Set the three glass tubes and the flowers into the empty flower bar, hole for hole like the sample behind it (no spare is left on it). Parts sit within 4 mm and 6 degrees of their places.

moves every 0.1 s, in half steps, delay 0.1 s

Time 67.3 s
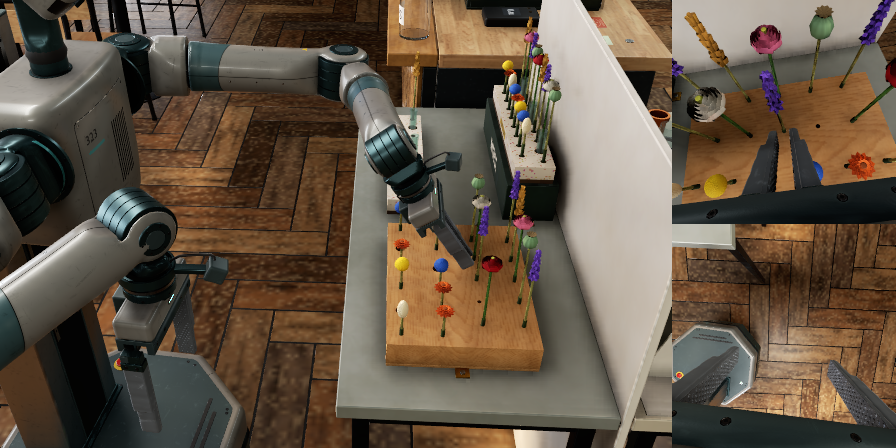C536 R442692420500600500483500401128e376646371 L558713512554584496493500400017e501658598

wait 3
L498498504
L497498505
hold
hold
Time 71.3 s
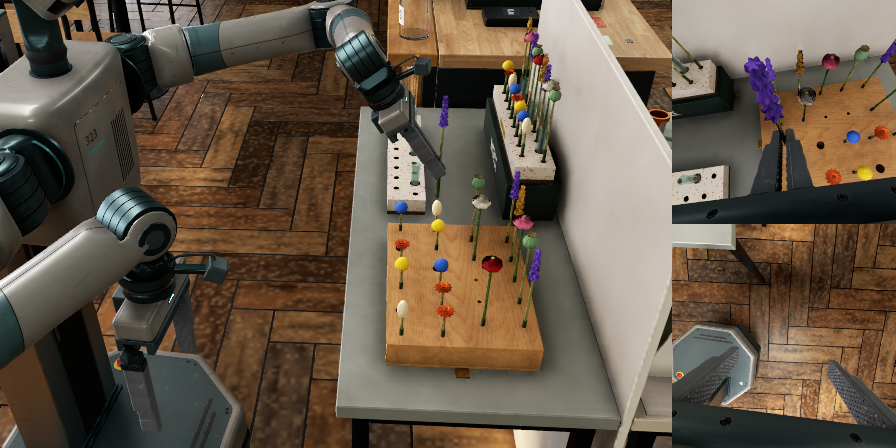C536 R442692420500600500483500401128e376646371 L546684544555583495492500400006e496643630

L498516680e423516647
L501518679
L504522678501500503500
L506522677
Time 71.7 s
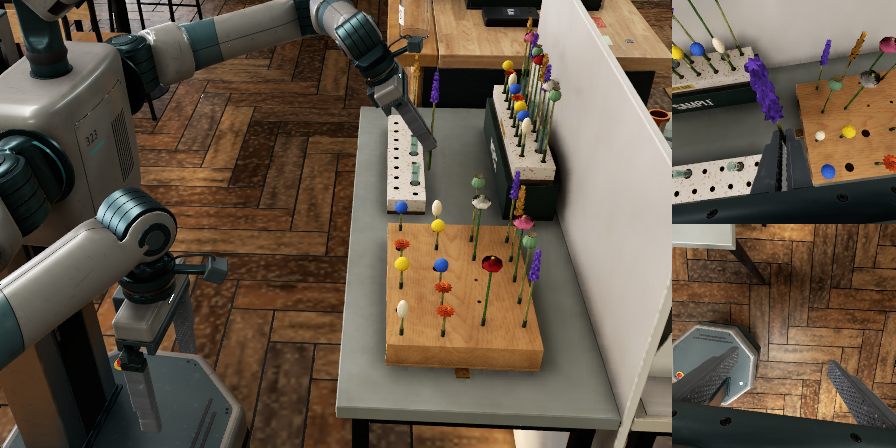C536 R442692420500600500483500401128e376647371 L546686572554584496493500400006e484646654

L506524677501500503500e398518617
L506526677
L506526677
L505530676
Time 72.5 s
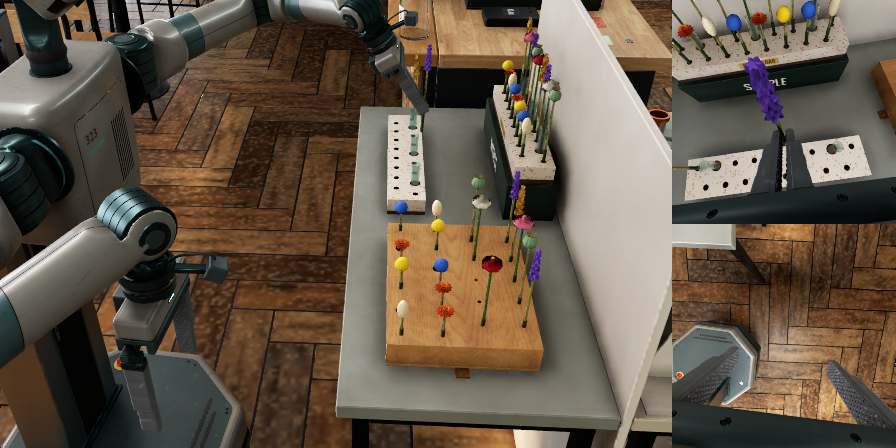C536 R442692420500600500483500401128e376646371 L548695628553585496492500400006e451652687

L493552641
L492562612
L492564570
L494560535
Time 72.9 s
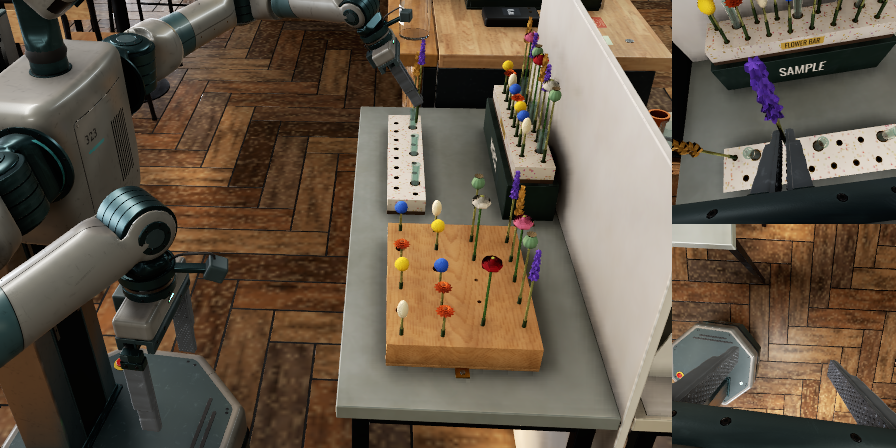C536 R442692420500600500483500401128e376646371 L548703651553585496492500400006e438654694

L496540513
L498522504
hold
hold
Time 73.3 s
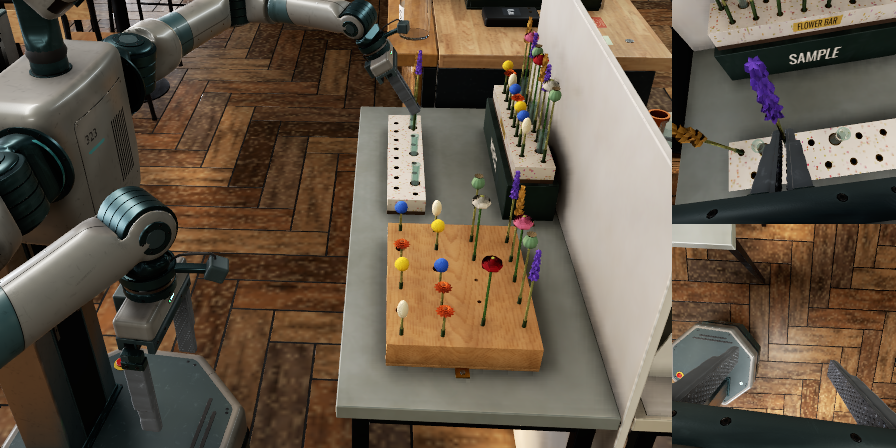C536 R442692420500600500483500401128e377646371 L547711656553585496492500400006e435655696

hold
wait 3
L497496496
hold
hold
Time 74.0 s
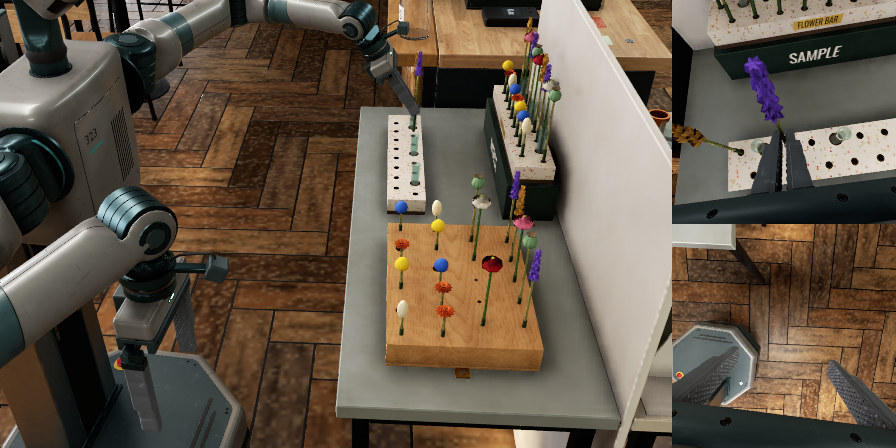C536 R442692420500600500483500401128e377646371 L547711656553585496493500400006e435655696

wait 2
L498506499
L498516499
L498530499
L500538500
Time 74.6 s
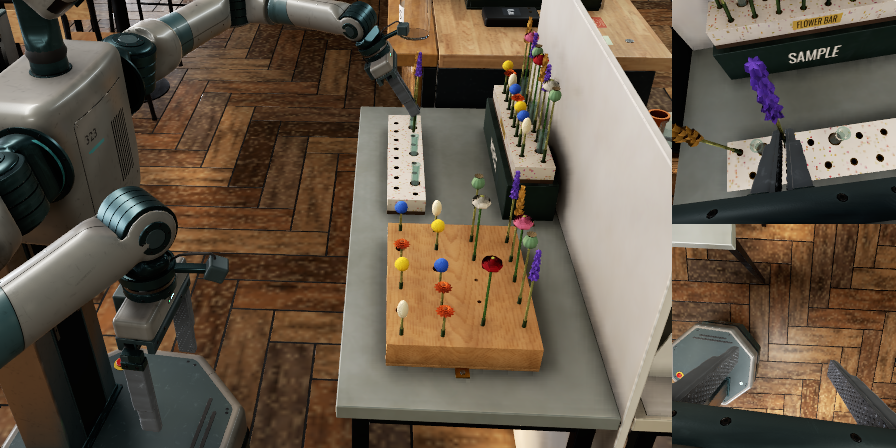C536 R442692420500600500483500401128e377646371 L547712656553585496493500400006e435655696

L498544499
L498544499e504500500
L498534499e506502496
L498520499e505500498
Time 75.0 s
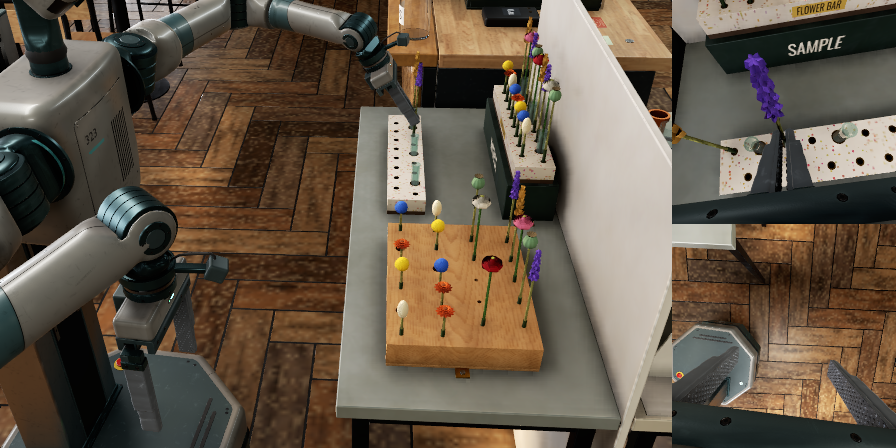C536 R442692420500600500483500401128e376646371 L547719656553585496493500400006e435656695

hold
L498502499500500500511
hold
hold
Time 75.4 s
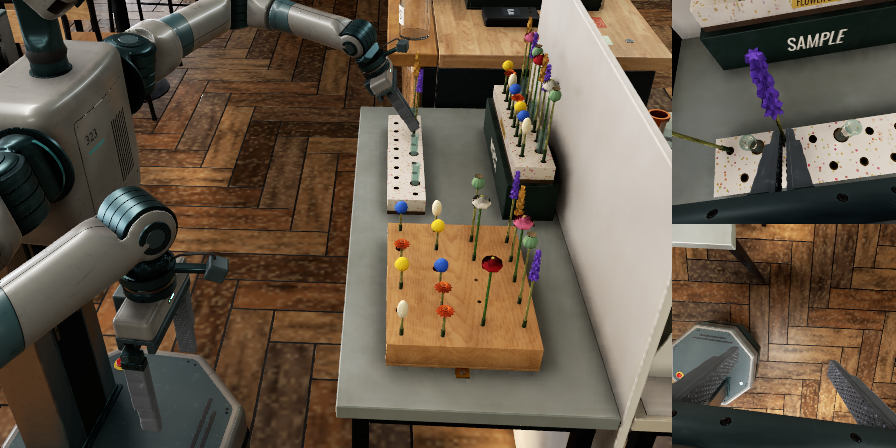C536 R442692420500600500483500401128e377647371 L548721655553585496493500400014e436656695

hold
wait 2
L477488502
L457478501
L444466486
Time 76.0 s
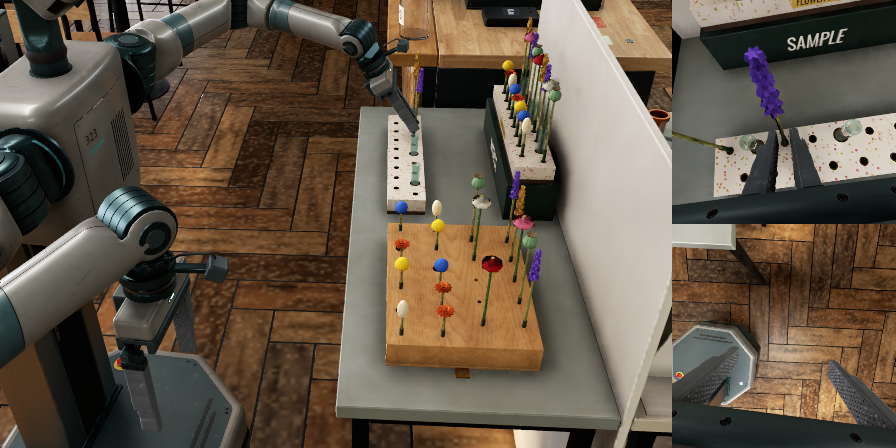C536 R442692420500600500483500401128e377647371 L547721655553585496493500400017e435656695

L443458463
L452450421
L464444382
L479444353
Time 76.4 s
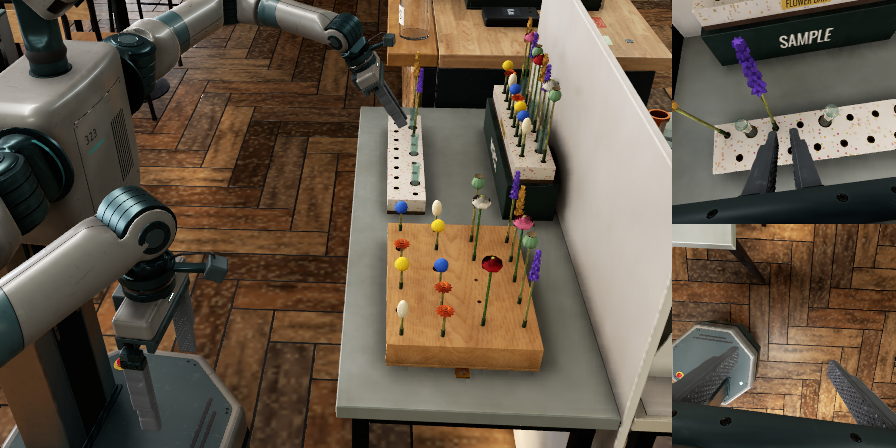C536 R442692420500600500483500401128e377647371 L539715651553585496493500400017e430655697

L488444338499500497500
L493450334e611496446
L494454330500500496500
L497458329500500496500
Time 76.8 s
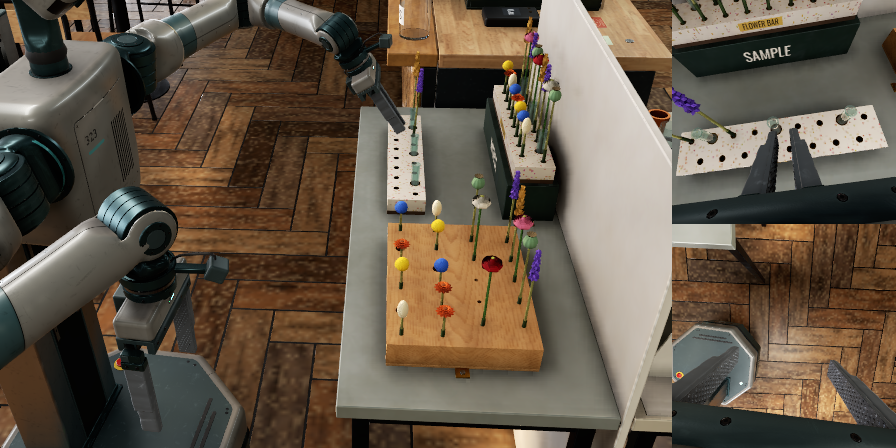C536 R442692420500600500483500401128e377647371 L536707626554584496493500400017e443655692

L498462327499500493500
L501466326
L501468326499502493500
L502470325499502493500e625488372
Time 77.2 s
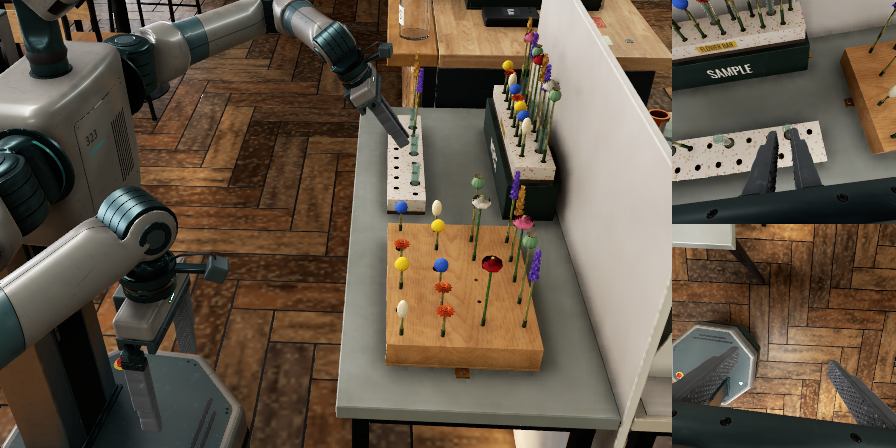C536 R442692420500600500483500401128e377647371 L536701599556583496493500400017e463655679

L503472326499500493500
L505472326499500493500
L508472326499500493500
L511472327499500493500
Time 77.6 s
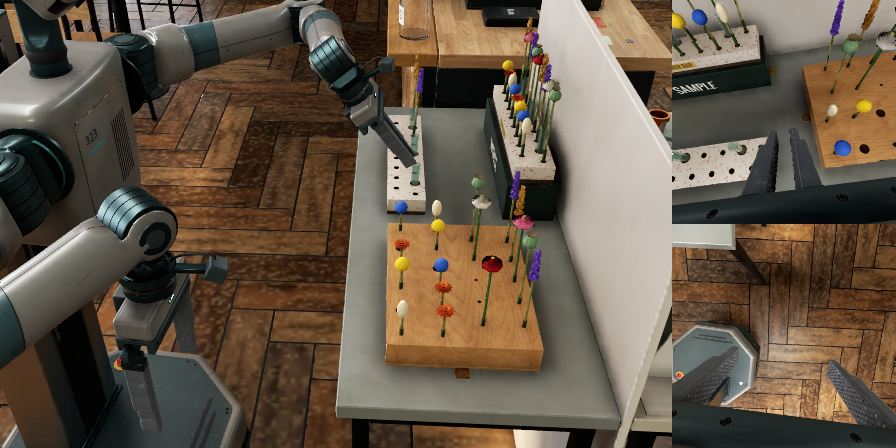C536 R442692420500600500483500401128e377646371 L537697571559581496493500400017e483653657

L518470328499500493500e576484332
L528468331499500493500e562478332
L539466334499502493500e549478337
L557464343e536476346
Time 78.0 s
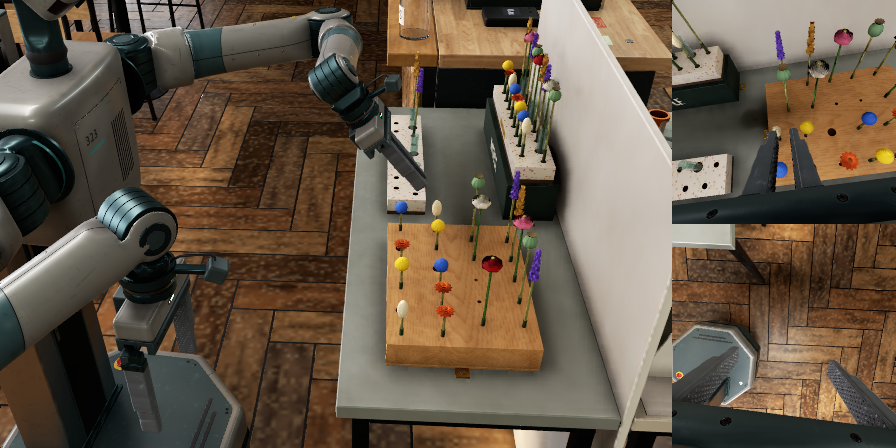C536 R442692420500600500483500401128e376647371 L540692544562579496493501400017e496650630

L578466356498502495500
L602484383
L619508412
L623538445e505526427
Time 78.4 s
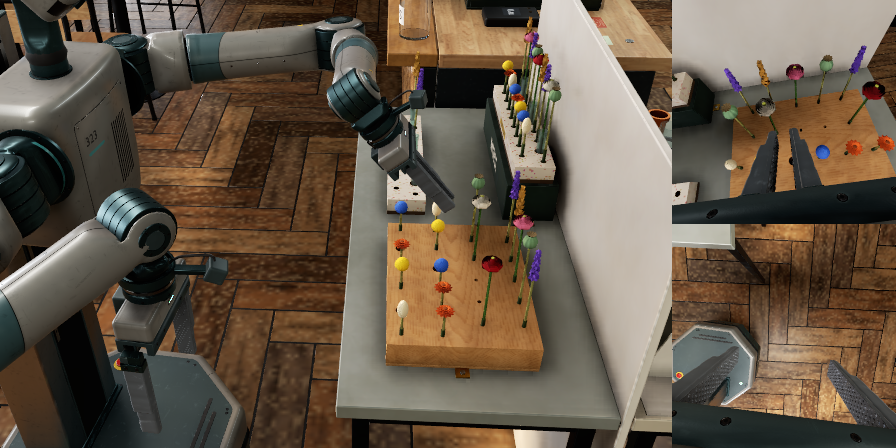C536 R442692420500600500483500401128e377647371 L551688519563577496493501400017e501647606

L616562468e502536445
L592566485
L566558497
L538536503
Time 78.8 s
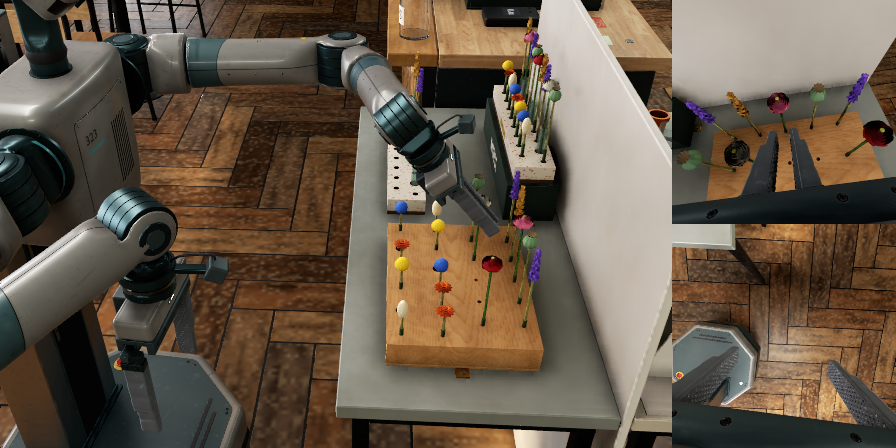C536 R442692420500600500483500401128e377646371 L569695511563577496493501400017e501651595

L518518504499500497500
hold
hold
hold
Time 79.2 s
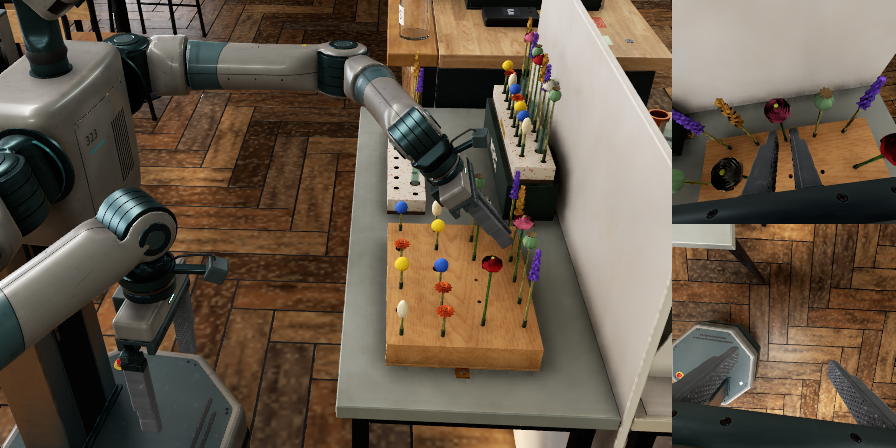C536 R442692420500600500483500401128e376646371 L574700511564577496493500400017e501654594

hold
hold
L499498506
hold
L497498505
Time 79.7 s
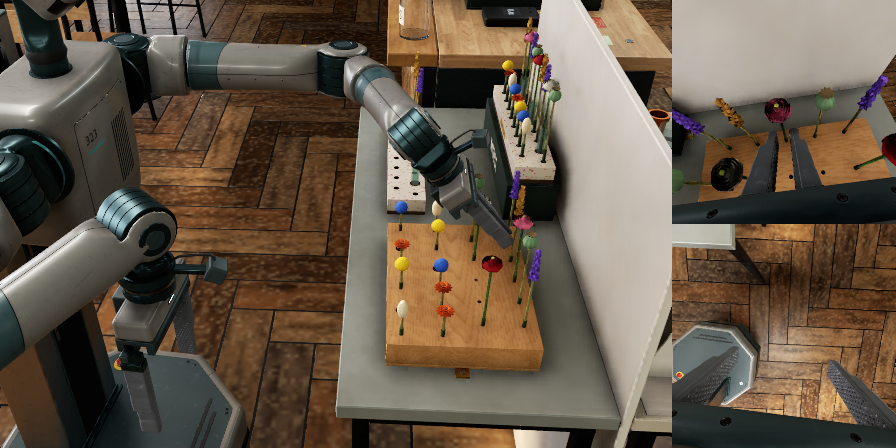C536 R442692420500600500483500401128e376646371 L574700511564576496493500400017e501654594

hold
L498498504
L498498504
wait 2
L513516502
L527532500
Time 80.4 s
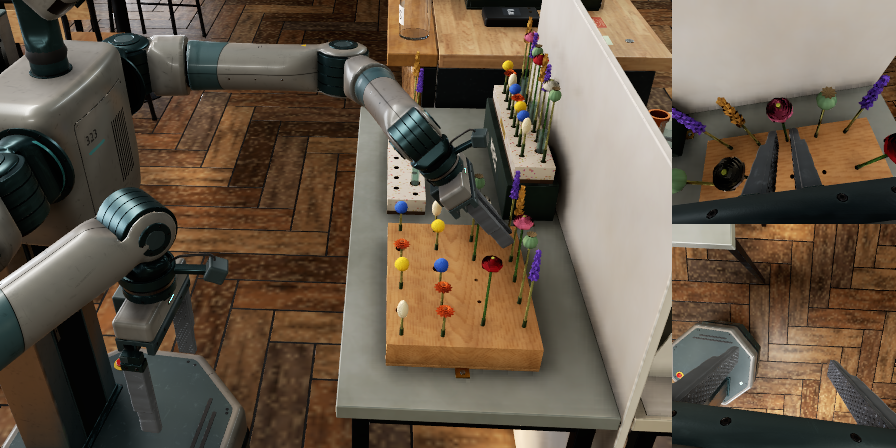C536 R442692420500600500483500401128e376646371 L574700512564576496493500400017e501654595

L536544500
L534542499
L524528501
L514516503
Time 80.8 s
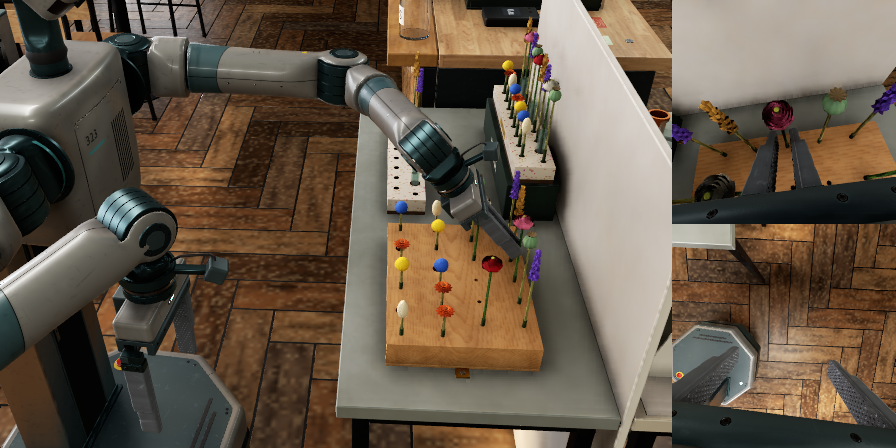C536 R442692420500600500483500401128e376646371 L579707511564577496493500400017e501658592

hold
hold
hold
L497498501500500500489
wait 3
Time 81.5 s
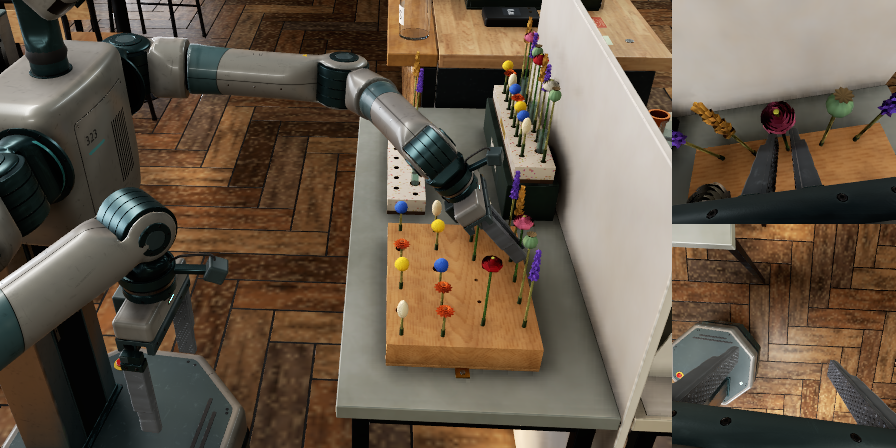C536 R442692420500600500483500401128e376646371 L581709511564577496493501400017e501659591

hold
hold
hold
hold
hold
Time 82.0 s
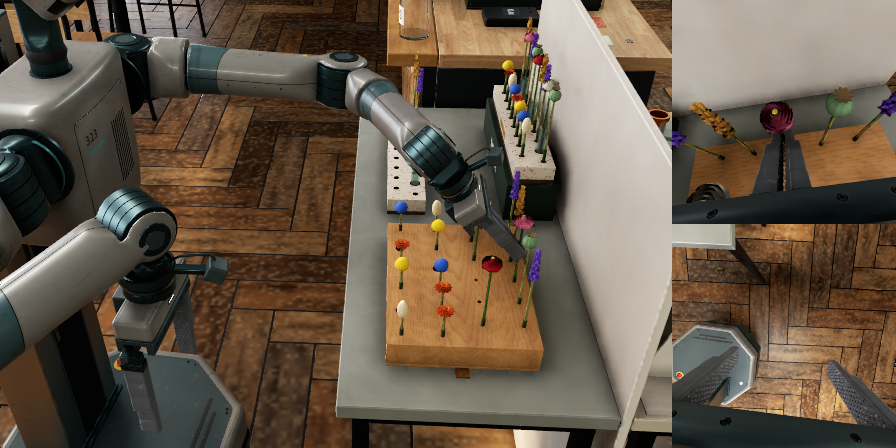C536 R442692420500600500483500401128e376646371 L581709511564577496493501400004e501659591

hold
L499470502
L498440504e501462498
L498392504
L496360504
L493334510
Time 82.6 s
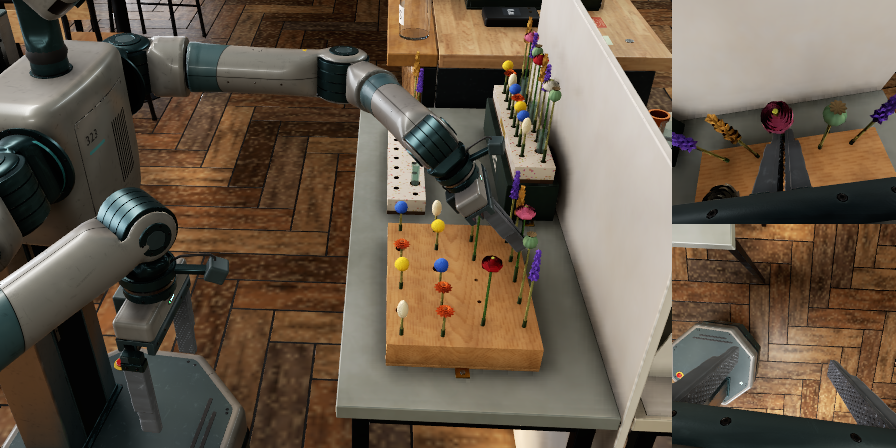C536 R442692420500600500483500401128e376646371 L581701511564576496493500400004e501654592

L487326518e494404499
L475326537e491406522
L463336557e489412546
L448360588e487428581
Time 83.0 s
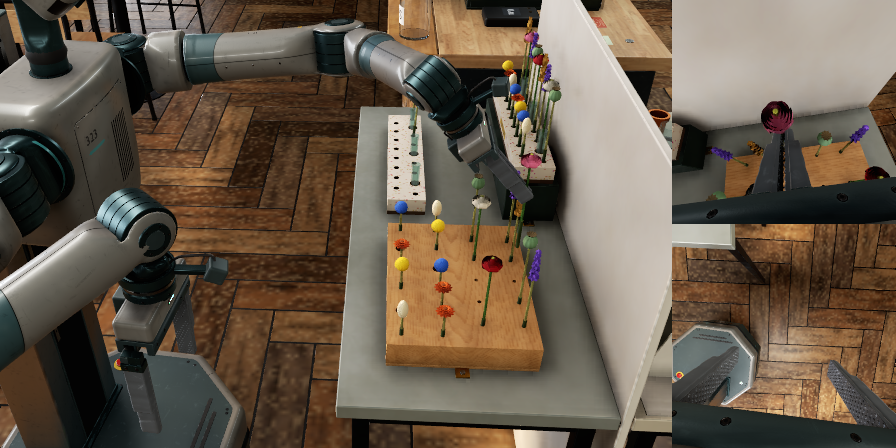C536 R442692420500600500483500401128e376646371 L579675513564576496493501400004e501640592

L435386613e484444606
L426422637e480464631
L419452652499500502500
L417480660
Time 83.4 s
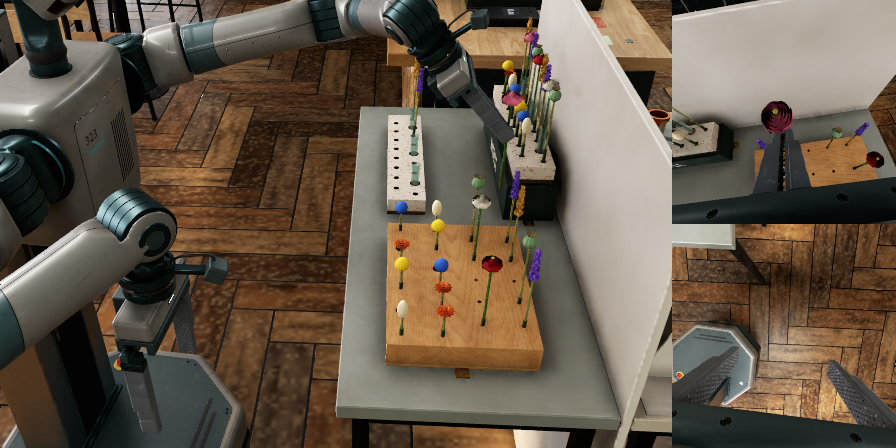C536 R442692420500600500483500401128e376646371 L570655529565576495492500400004e498630608

L419498665500500504500
L421510666e449520658
L424516668e438524657
L426520669e427524653
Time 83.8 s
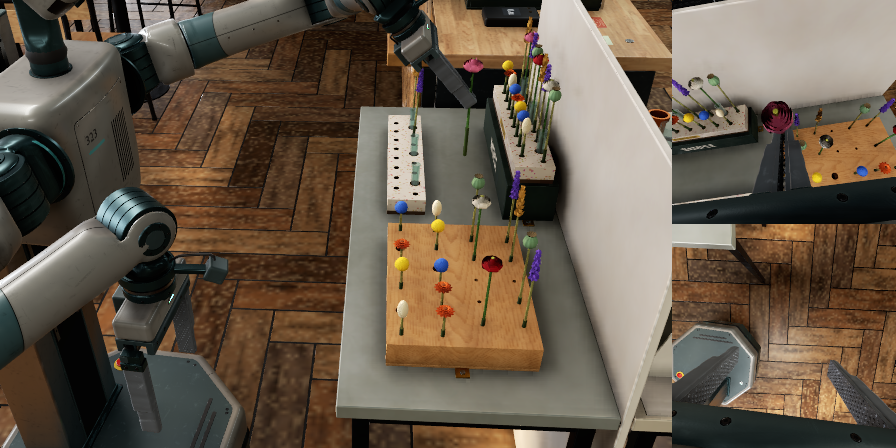C536 R442692420500600500483500401128e376646371 L558653554564577495492500400004e492631634

L429524672
L433526672500498504500
L435528673
L441530674
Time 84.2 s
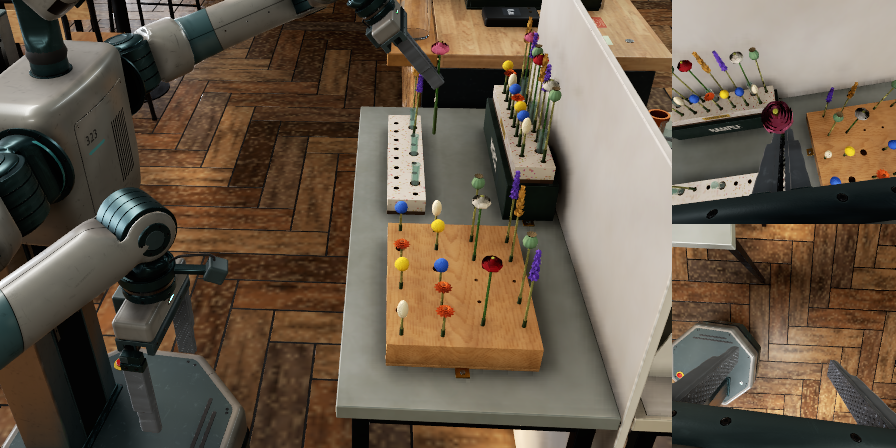C536 R442692420500600500483500401128e376647371 L547656580564577495492500400004e480635659

L444532673503500504500
L450532674e367534617
L455532674501500503500
L465532675
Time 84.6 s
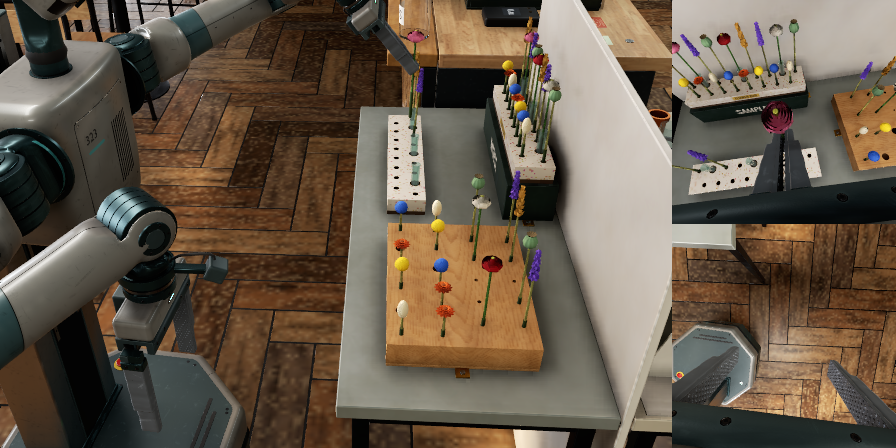C536 R442692420500600500483500401128e376647371 L539661608562578495492500400004e461642680

L475534677
L493534677501498503500
L510536674
L537540665
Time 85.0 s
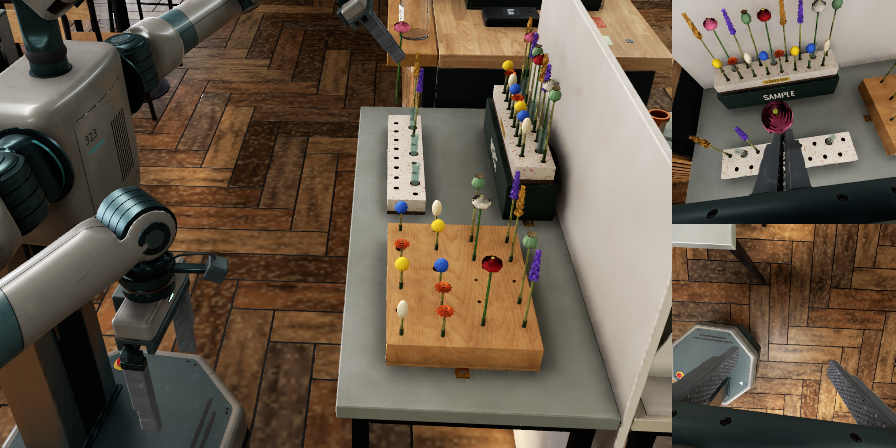C536 R442692420500600500483500401128e376647371 L535667635562579495492500400004e438647694

L559546652
L571554624
L569562592
L549564555
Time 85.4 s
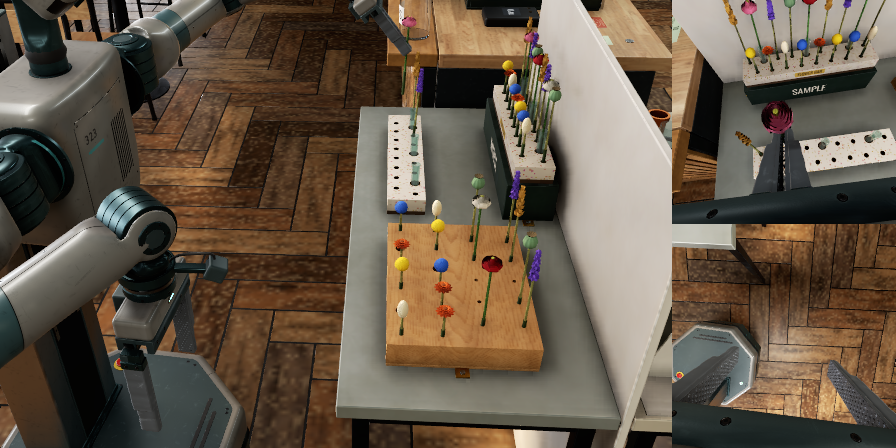C536 R442692420500600500483500401128e377647371 L542674660561579495493500400004e430650698

L527558527
L509540509
hold
hold
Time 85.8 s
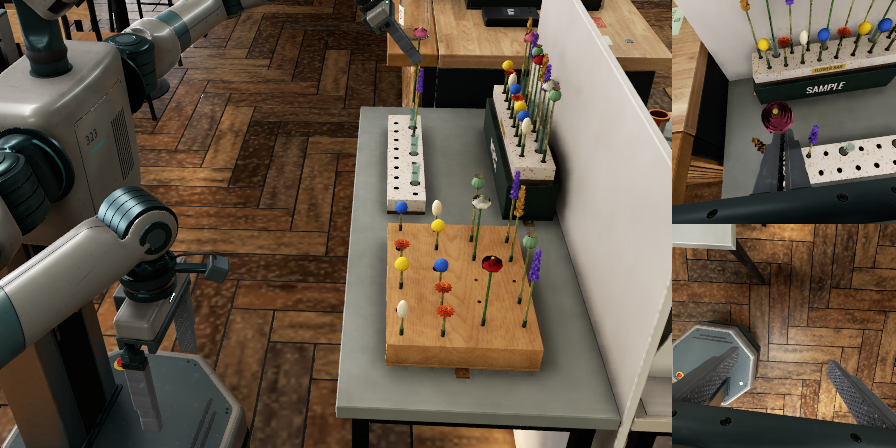C536 R442692420500600500483500401128e377647371 L549684667561579496493500400004e430651698

hold
hold
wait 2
L499498497
L498498495
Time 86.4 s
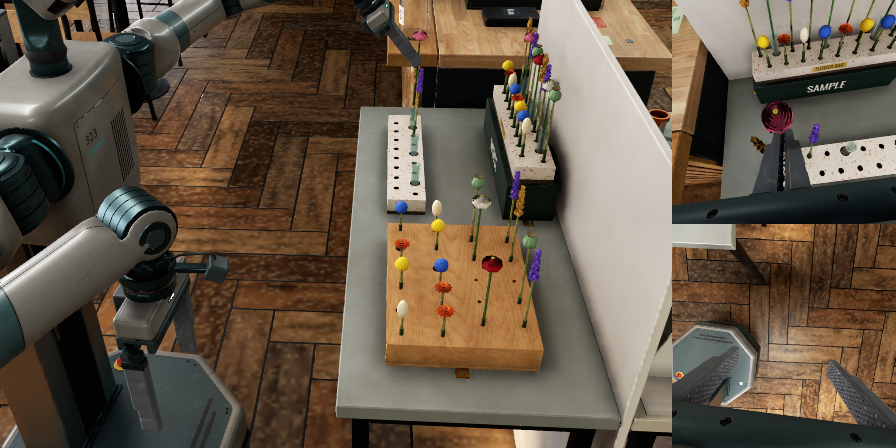C536 R442692420500600500483500401128e377647371 L549685667561579496493500400004e430651698

hold
hold
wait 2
L498506499
L498516499
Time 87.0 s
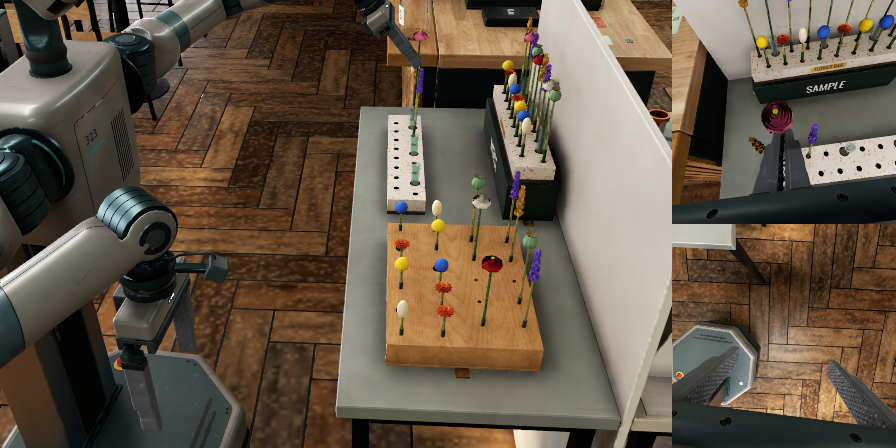C536 R442692420500600500483500401128e377647371 L549685667561579496493500400004e430651698

L497538501
L497556501
L497576501
L498586499498502499500
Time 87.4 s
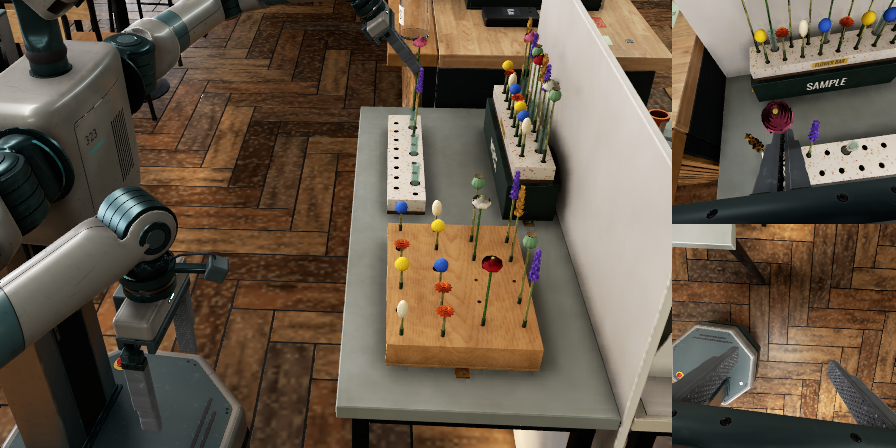C536 R442692420500600500483500401128e377647371 L549690667561579496493500400004e429652698

L496584498
L496570498
L496548500
L497528501
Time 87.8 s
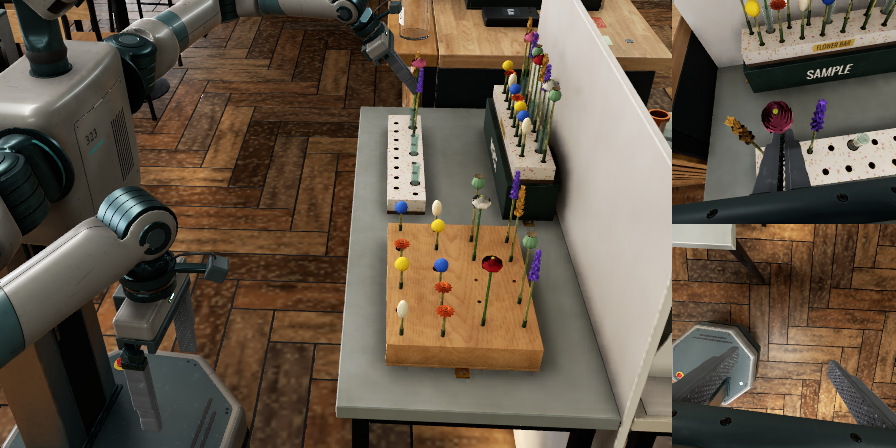C536 R442692420500600500483500401128e377647371 L549703666561579495492500400004e427654698

hold
L498504499500500500520
hold
hold
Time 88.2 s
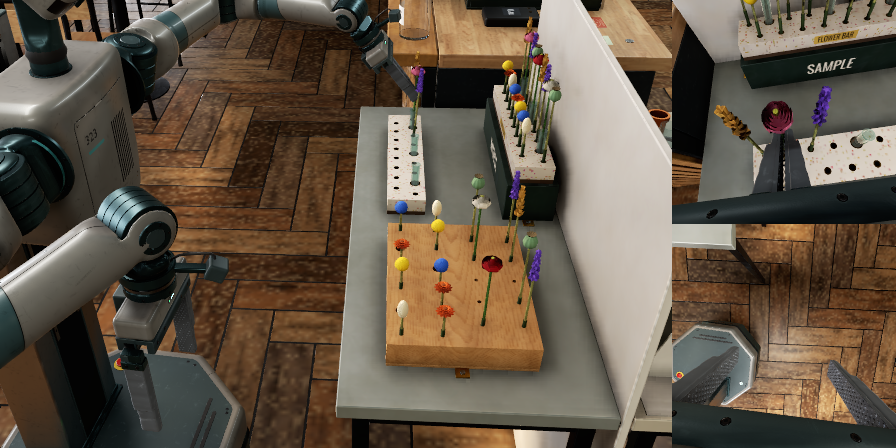C536 R442692420500600500483500401128e377647371 L549707667561579495492499400005e427654699

hold
hold
hold
hold
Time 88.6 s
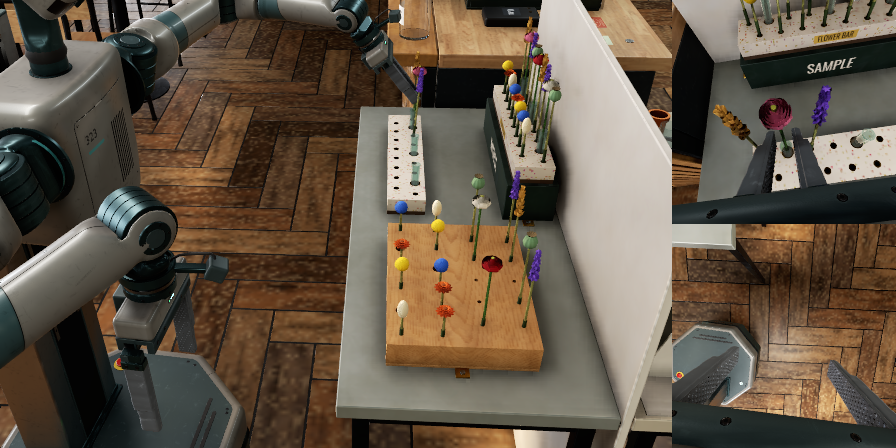C536 R442692420500600500483500401128e377647371 L549707666561579495492499400024e427654699

hold
hold
hold
L478488500
L458480499
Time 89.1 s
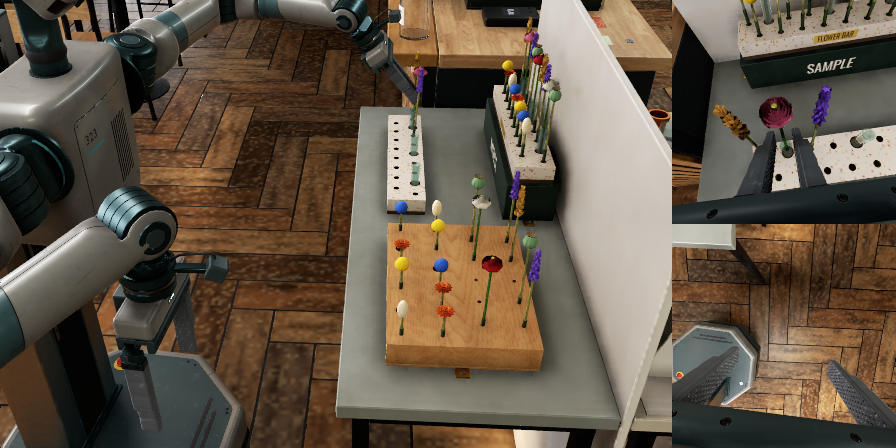C536 R442692420500600500483500401128e377647371 L549707666561579495492499400024e427654699

L444472486
L444470459
L455472415
L471476374502500501493
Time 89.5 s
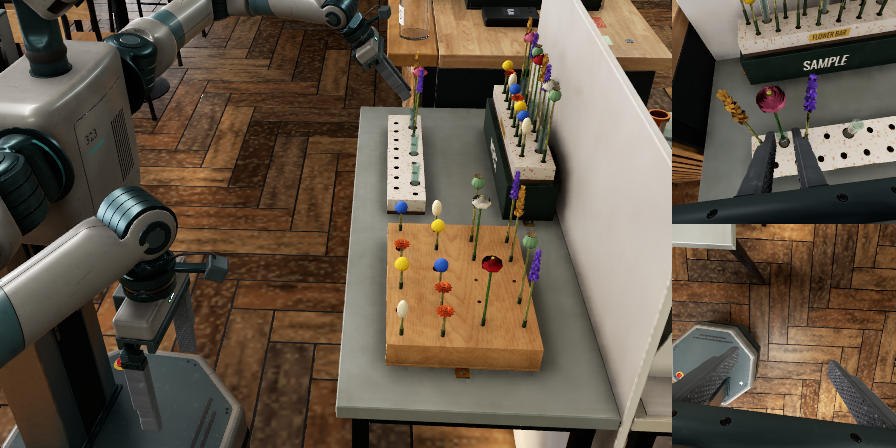C536 R442692420500600500483500401128e377647371 L542703665561579495492500400024e422653700

Re501500503 L487482344501500503500e579504476
L503484330
L516486327500500504500
L526488325
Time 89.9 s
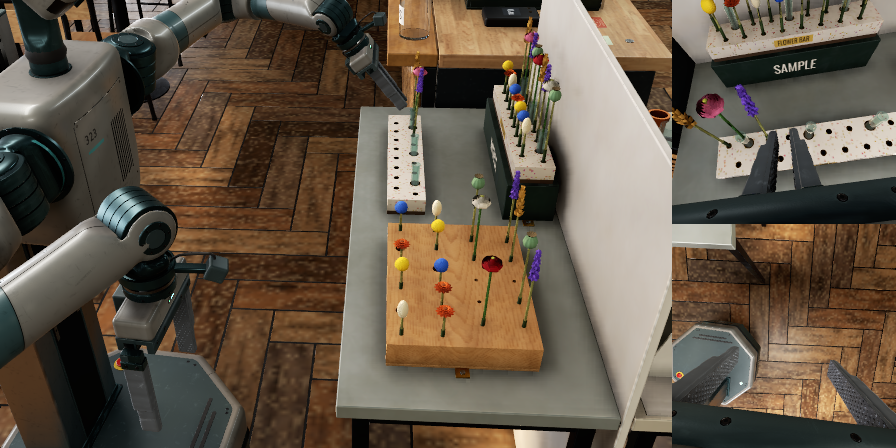C536 R442692420500600500483500401128e377647371 L539701643561579495493500400017e430653697

L534492327500500504500
L541492326500500504500
L545494328500500504500e653502388
L547496327500500504500e643502381
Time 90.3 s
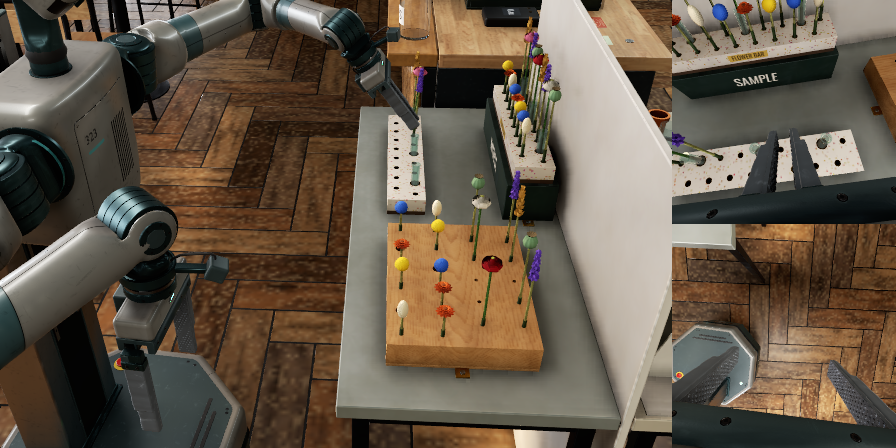C536 R442692420500600500483500401128e377646371 L544699615559581496493500400017e454655686

Re502498501 L546500329500500504500e635498370
L546504329500500504500e626502361
L542510329e614506353
Re506500501 L536512328501500503500e604506353
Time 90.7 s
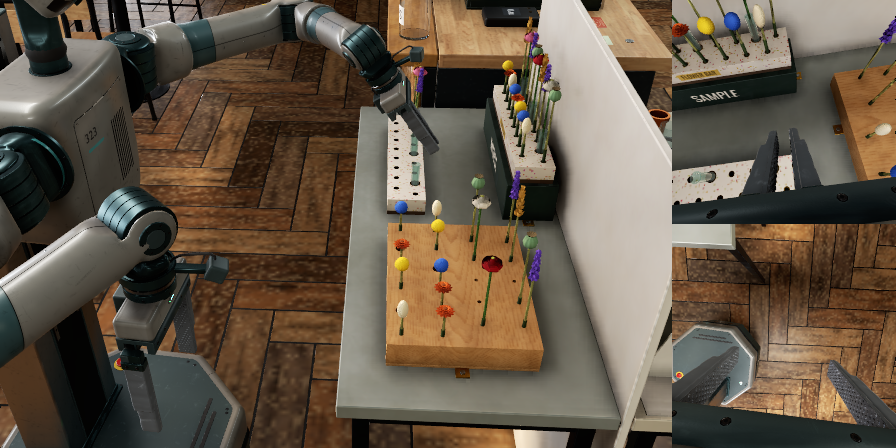C536 R442692420500600500483500401128e376646371 L552700588556583496493500400017e476655666

L525522327e589510350
L516532332e576518350
Re504504500 L511540347e560522365
L506550369
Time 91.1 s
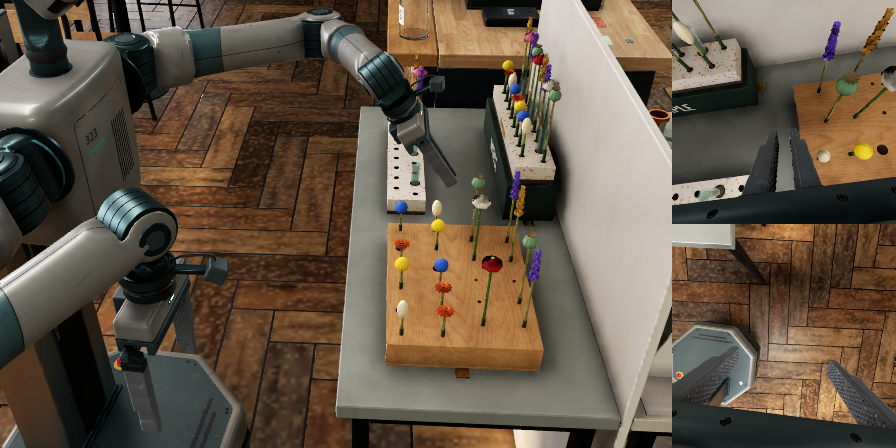C536 R442692420500600500483500401128e376646371 L557703561555584497493501400017e491656642

L510554411498502499500
L514546449
L512532479
L507518495
